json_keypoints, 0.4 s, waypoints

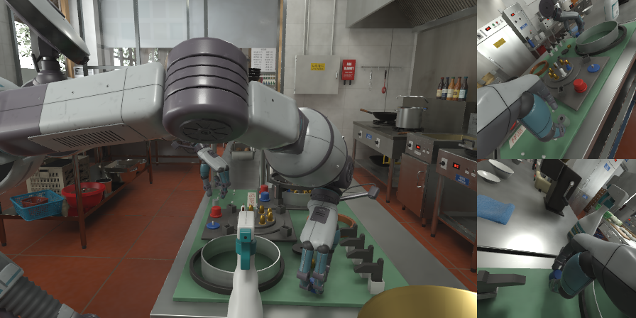R 765 -213 46, -1 -2 -100, -60 -80 2, 22, tips 22 36 153, 30 78 154, 5 79 155. L 550 332 68, 4 -3 -100, -80 60 -5, 22, tips 22 -28 154, 22 -88 155, 9 -54 93. Camera 530 -849 466, 8 97 -22, 100 -9 1
{"right": {"points": [765.7, -211.1, 166.4, 777.2, -196.5, 46.0, 751.9, -230.3, 46.9], "thumb": [21.8, 36.2, 152.7], "index": [29.8, 78.3, 154.2], "middle": [5.3, 79.3, 154.6]}, "left": {"points": [545.6, 335.5, 188.1, 533.1, 345.0, 67.2, 567.1, 319.6, 69.2], "thumb": [21.5, -28.3, 153.5], "index": [22.2, -87.9, 154.7], "middle": [8.7, -54.4, 92.5]}}

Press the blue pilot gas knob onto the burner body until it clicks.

{"right": {"points": [742.8, -177.3, 211.8, 749.9, -168.8, 91.5, 733.6, -190.5, 92.1], "thumb": [22.8, 53.5, 147.8], "index": [29.7, 67.2, 151.1], "middle": [5.8, 71.1, 151.7]}, "left": {"points": [545.2, 335.7, 188.2, 532.8, 345.2, 67.4, 566.9, 319.8, 69.4], "thumb": [20.9, -28.3, 153.5], "index": [22.1, -88.1, 154.7], "middle": [8.7, -54.7, 92.0]}}
